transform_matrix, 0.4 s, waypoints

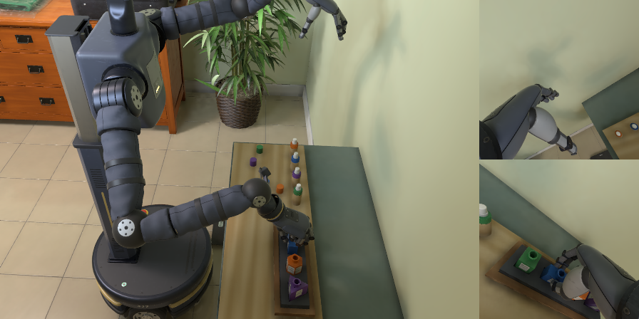R 542 -412 82, 2 1 -100, 100 -4 2, 22, tips 15 29 124, 24 65 125, 6 66 125, -10 43 56, -22 42 51. L 625 76 450, 0 0 -100, -100 0 0, 96, tips 15 12 123, 21 -106 124, 4 -106 125, -13 -107 122, -28 -104 102. Base. Camera 399 -1105 985, -1 75 -66, 100 3 2
right matrix: 0.041 0.999 0.022 0.542 0.999 -0.042 0.014 -0.412 0.015 0.022 -1.000 0.082; gripper: 0.022; thumb: 0.015 0.029 0.124; index: 0.024 0.065 0.125; middle: 0.006 0.066 0.125; ring: -0.010 0.043 0.056; little: -0.022 0.042 0.051
left matrix: 0.001 -1.000 0.000 0.625 -1.000 -0.001 0.000 0.076 0.000 0.000 -1.000 0.450; gripper: 0.096; thumb: 0.015 0.012 0.123; index: 0.021 -0.106 0.124; middle: 0.004 -0.106 0.125; ring: -0.013 -0.107 0.122; little: -0.028 -0.104 0.102
base: 0.000 0.000 0.000

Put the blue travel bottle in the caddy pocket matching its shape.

right matrix: 0.041 0.999 0.023 0.544 0.999 -0.042 0.014 -0.397 0.015 0.022 -1.000 0.113; gripper: 0.035; thumb: 0.015 0.021 0.124; index: 0.024 0.071 0.125; middle: 0.006 0.071 0.125; ring: -0.010 0.042 0.060; little: -0.021 0.040 0.053
base: 0.000 0.000 -0.001
